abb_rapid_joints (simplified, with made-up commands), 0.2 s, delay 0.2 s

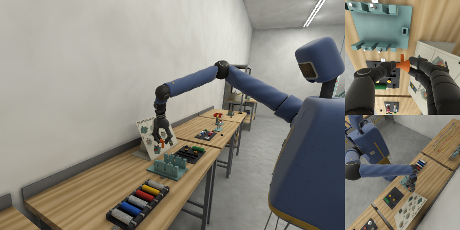R joints 119 1 -124 83 -75 26 155, 838 36 1027, 6 -24 -97, 99 15 3, 27, tips 0 -26 176, 15 24 178, -15 24 178. Torso joints 657. Base. Camera 124 909 1455, 58 -79 -21, -80 -60 5
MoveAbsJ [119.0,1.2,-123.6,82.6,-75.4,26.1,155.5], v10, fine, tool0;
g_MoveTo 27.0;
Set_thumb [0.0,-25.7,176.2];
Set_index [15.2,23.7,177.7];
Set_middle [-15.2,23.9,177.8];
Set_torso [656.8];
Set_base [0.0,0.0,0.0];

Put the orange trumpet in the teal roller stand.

MoveAbsJ [114.4,-4.3,-123.0,78.2,-74.2,24.0,158.0], v300, fine, tool0;
g_MoveTo 12.4;
Set_thumb [0.0,-14.2,172.5];
Set_index [15.2,15.6,175.5];
Set_middle [-15.2,14.9,175.0];
